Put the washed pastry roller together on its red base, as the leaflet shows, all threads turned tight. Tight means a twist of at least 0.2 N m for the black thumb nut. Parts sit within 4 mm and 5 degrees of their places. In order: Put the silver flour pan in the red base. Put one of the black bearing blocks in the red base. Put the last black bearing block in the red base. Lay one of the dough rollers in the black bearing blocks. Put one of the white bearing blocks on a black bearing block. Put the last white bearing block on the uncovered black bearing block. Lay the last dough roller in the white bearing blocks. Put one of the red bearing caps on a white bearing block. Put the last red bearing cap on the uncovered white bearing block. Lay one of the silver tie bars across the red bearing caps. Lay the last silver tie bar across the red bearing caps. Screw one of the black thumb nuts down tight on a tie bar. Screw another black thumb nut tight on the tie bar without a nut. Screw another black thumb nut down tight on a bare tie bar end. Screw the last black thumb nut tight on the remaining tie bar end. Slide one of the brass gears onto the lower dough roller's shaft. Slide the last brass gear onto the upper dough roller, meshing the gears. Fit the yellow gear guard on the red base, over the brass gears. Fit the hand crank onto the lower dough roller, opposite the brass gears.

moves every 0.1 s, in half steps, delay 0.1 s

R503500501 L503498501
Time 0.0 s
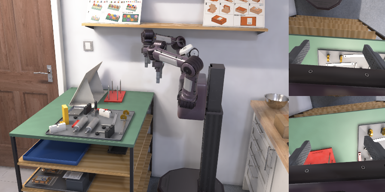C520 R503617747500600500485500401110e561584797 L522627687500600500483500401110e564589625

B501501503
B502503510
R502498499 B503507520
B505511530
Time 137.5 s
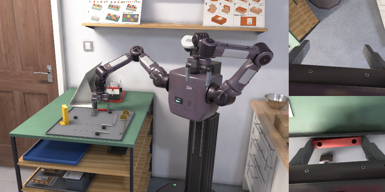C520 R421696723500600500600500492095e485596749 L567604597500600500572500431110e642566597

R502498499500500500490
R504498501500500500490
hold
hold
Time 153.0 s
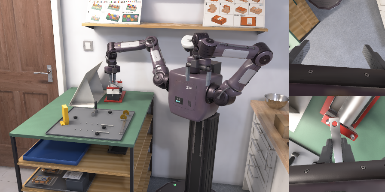C520 R437658772500600499585500552017e510579750 L567604597500600500572500431110e642566597

R526494597500560500500e480506498
R529498592500552500500
R530502576502538499500
R527506556502524499500
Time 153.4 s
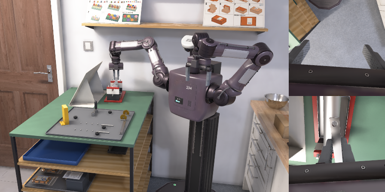C520 R442657793500600499600500508017e506581750 L567604597500600500572500431110e642566597

R520506535500512500500
R515504520500504500500
R510500509
hold
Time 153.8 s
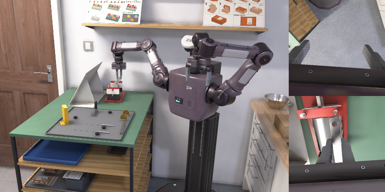C520 R446659803500600500600500496017e504584752 L567604597500600500572500431110e642566597

hold
hold
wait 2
R503498497
hold
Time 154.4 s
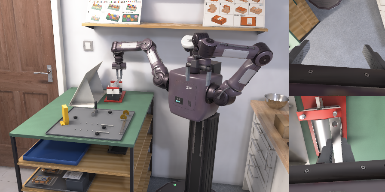C520 R446659803500600500600499496017e504584752 L567604597500600500572500431110e642566597

R504496499
hold
hold
R504502507
R504506513499502503500
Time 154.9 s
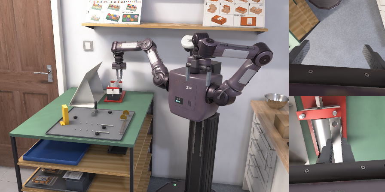C520 R447659803500600500600500496017e505584752 L567604597500600500572500431110e642566597

R504514513
R504518511
R503518508
R503514501
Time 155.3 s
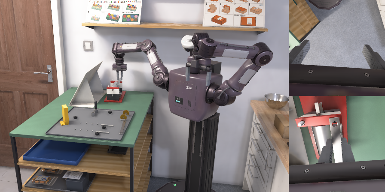C520 R447663806500600499600500495017e504586754 L567604597500600500572500431110e642566597

R504512499
R504510499
R504504499
hold
